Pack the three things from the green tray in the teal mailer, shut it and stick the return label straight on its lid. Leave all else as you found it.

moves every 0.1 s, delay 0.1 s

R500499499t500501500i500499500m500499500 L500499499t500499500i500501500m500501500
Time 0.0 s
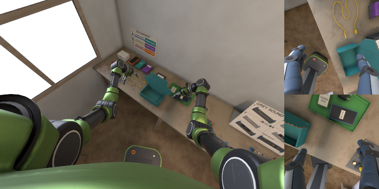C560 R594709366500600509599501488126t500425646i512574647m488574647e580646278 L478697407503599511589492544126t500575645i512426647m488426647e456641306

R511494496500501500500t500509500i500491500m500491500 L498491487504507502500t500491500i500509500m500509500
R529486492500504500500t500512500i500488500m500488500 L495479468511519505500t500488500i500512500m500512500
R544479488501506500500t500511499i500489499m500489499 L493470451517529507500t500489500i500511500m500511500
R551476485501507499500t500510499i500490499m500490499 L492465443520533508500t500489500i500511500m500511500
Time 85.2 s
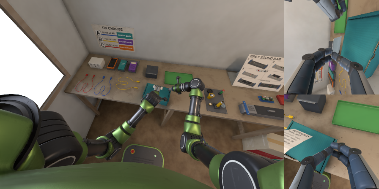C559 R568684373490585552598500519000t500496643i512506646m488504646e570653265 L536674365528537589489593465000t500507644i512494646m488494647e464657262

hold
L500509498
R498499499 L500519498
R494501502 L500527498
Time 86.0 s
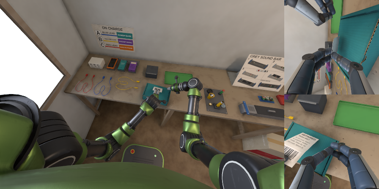C559 R565685375490585552598500518000t500496643i512506646m488504646e569653266 L536684365528537589489593465000t500507644i512494646m488494647e462658260

R463509518501503500500 L499522498
R462509519 L498519497
R464509517501503500500 L498517497
R475506511 L499511497
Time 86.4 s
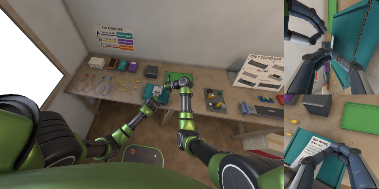C559 R551689382492585553599500515000t500496643i512506646m488504646e565651270 L536693364528537589489593465000t500507644i512494646m488494647e461658259

hold
R497499501500500500500
L500499499
hold
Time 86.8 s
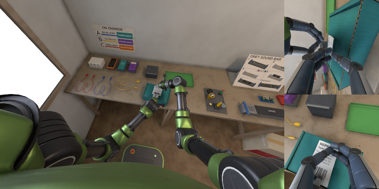C559 R546690384493585553599500514000t500496643i512506646m488504646e564651271 L536695364528537589489593465000t500507644i512494647m488494647e461658259

hold
R499500500 L500499499500499500500
R494504503
R489508507500499500500
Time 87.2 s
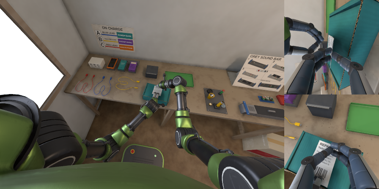C559 R546690384493585553599500514000t500496643i512506646m488504646e564651271 L536695364528537589489593465000t500507644i512494646m488494647e461658259

R487511509
R488511509500498500500
R492510505
R497509502
